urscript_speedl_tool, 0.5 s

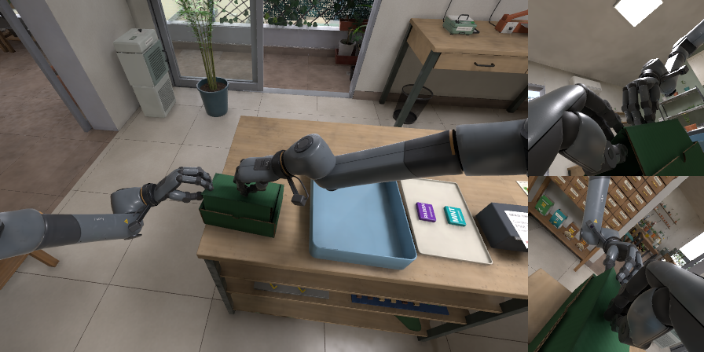R -45 512 397, -21 96 18, -96 -24 15, 0, tips 13 45 119, 24 48 123, 6 52 125, -13 52 121. L -159 532 411, 92 39 4, -36 87 -32, 12, tips 15 -36 122, 25 -64 124, 6 -63 123, -14 -62 121. Base. Head 0 49. Camera 1437, 0 75 66, 100 0 0

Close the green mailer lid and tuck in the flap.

speedl(in_tool([0.012, -0.006, 0.013, 0.00, 0.00, 0.00]), a=5) # right
rq_move(255) # right
set_thumb([-0.010, -0.054, 0.024]) # right
set_index([0.002, 0.031, 0.018]) # right
set_middle([0.000, 0.020, 0.011]) # right
set_ring([0.000, 0.000, 0.000]) # right
speedl(in_tool([-0.052, -0.001, -0.089, -0.28, 0.20, -0.70]), a=5) # left
rq_move(162) # left
set_thumb([0.001, 0.019, 0.003]) # left
set_index([0.001, -0.008, 0.000]) # left
set_middle([0.000, -0.010, 0.004]) # left
set_ring([0.001, -0.009, 0.000]) # left
set_base([0.000, 0.000, 0.000])
set_head([0.00, 0.00])
